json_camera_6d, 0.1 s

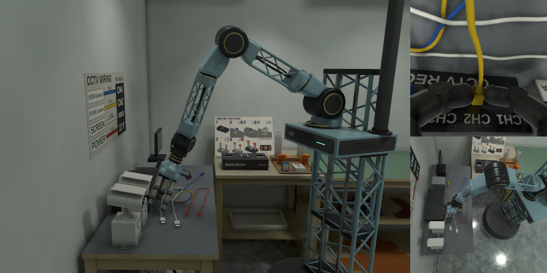R -212 268 1419, -43 90 9, 12 16 -98, 10, tips 0 -17 157, 30 98 175, 0 16 160, -30 96 176. Camera 611, 1 -98 -21
{"arm": {"position": [-0.212, 0.268, 1.419], "rotation": [0.894, 0.413, 0.175, 0.120, 0.156, -0.980], "gripper": 0.010, "thumb": [0.000, -0.017, 0.157], "index": [0.030, 0.098, 0.175], "middle": [0.000, 0.016, 0.160], "ring": [-0.030, 0.096, 0.176]}}

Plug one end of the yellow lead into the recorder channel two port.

{"arm": {"position": [-0.212, 0.269, 1.419], "rotation": [0.896, 0.411, 0.170, 0.116, 0.152, -0.982], "gripper": 0.010, "thumb": [0.000, -0.018, 0.157], "index": [0.030, 0.099, 0.175], "middle": [0.000, 0.016, 0.159], "ring": [-0.030, 0.097, 0.176]}}
